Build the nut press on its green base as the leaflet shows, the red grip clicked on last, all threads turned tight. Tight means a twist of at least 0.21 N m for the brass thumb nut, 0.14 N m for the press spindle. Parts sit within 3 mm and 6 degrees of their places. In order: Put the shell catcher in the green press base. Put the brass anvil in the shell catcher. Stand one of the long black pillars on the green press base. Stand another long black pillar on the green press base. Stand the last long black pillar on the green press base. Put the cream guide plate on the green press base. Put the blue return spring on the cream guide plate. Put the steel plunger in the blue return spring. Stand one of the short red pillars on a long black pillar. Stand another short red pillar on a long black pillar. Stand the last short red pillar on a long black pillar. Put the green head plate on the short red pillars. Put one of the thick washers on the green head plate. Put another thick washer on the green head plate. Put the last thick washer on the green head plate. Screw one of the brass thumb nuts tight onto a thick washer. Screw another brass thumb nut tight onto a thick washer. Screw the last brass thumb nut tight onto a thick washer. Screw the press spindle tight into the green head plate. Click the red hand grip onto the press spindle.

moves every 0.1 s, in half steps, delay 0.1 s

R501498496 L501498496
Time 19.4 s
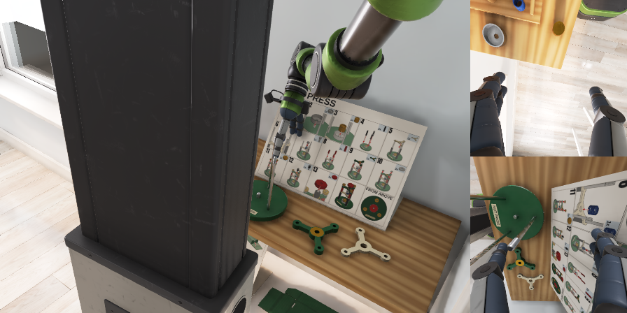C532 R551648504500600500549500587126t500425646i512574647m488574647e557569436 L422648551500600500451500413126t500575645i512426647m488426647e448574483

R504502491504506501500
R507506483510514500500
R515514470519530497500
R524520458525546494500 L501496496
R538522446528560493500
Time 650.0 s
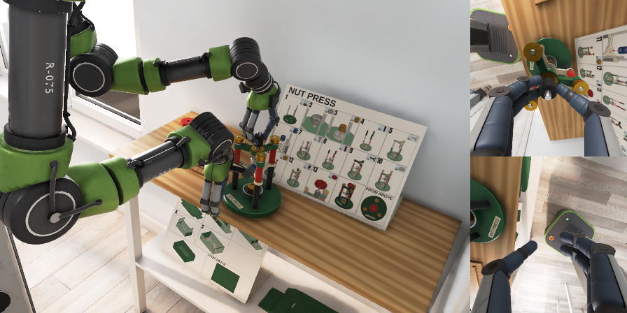C532 R502658445500600500470500405035t500474645i512525646m488525646e438594366 L529637490499600499576501565022t500520645i512482646m488481646e429592479

L498498500502372498500
L498498500502372498500
L498498502502372500500
L498496502500372500500
L498496502500380500500i500499500
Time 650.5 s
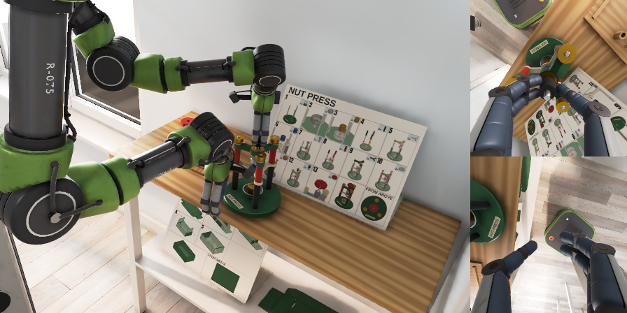C532 R502658445500600500470500405035t500474645i512525646m488525646e438594366 L529637490500600500495500600022t500520645i512481646m488481646e442586477

L498496502502414500500
L498498502502452502500
hold
L496498499
L496498499
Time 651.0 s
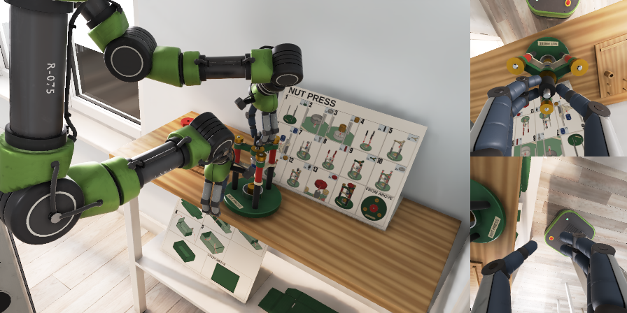C532 R503659445500600500470500405035t500474645i512525646m488525646e438594366 L529637490500600501450499586023t500520645i512480647m488481646e451581477

hold
Lt500496500i500505500m500504500
L498498500500504498500
L498498500500506498500i500505500
L498500500500510500500t500498499i500502499m500502499
L498500502498530500500t500492497i500507497m500506498
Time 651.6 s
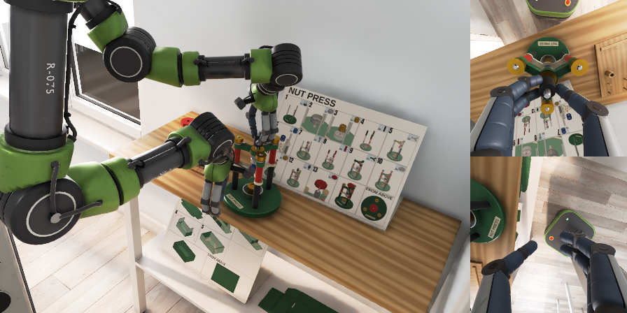C532 R503658445500600500470500405035t500474645i512525646m488525646e438594366 L529637490500600501451500587019t500518646i512482647m488482647e451581477

L498500502498566500500t500486494i500511495m500510496
L498498502500600500500t500485493i500512495m500511496
L498498502500618500500t500485494i500512496
L498498500502626498500
L498498500500626498500
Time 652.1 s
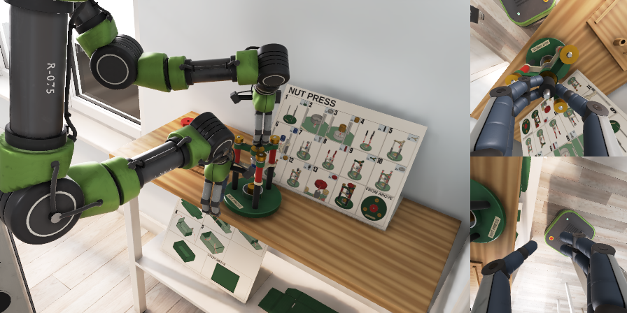C532 R503658445500600500470500405035t500474645i512525646m488525646e438594366 L529637490499600499505501600016t500517644i512483646m488484646e444585477

L498496500500628498500
L498496500500628498500
L496496499500628498500
L496496499500626498500
L496496499501604496500
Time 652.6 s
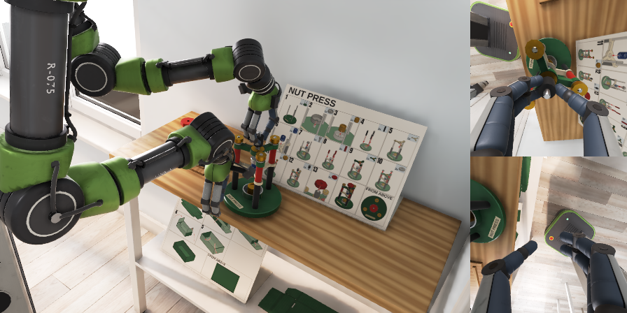C532 R503659445500600500470500405035t500474645i512525646m488525646e438594366 L529637490499600500582501557016t500517644i512483646m488484646e430591479

L498496500501566496500
hold
hold
hold
hold
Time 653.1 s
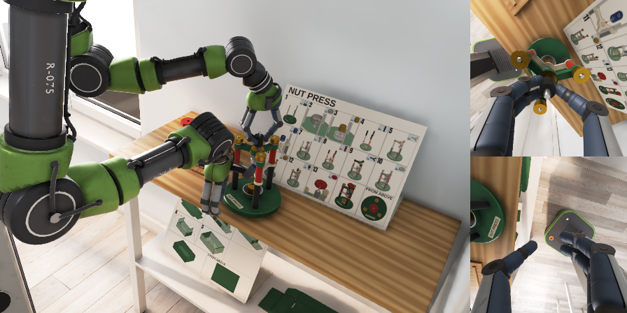C532 R502658445500600500470500405035t500474645i512525646m488525646e438594366 L530637490500600501597500523016t500517644i512483646m488484646e426593480

L496496501498494500500t500489496i500509497m500508498
L496498501500484500500t500496499i500503499m500503499
L496498501500450500500t500501500i500499500m500499500
L496498501500414500500t500502500i500498500m500498500
L496500501500388500500i500498500
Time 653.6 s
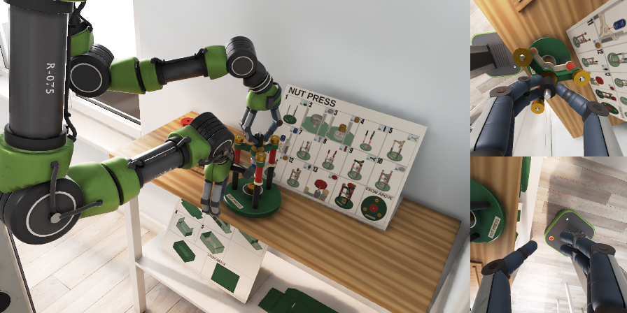C532 R502658445500600500470500405035t500474645i512525646m488525646e438594366 L529637490500600500593500537019t500519645i512482647m488483646e427593480

L498500502500376500500
L498498502500374500500
L500498502502372500500
L498496500502372498500
L498496500502372500500
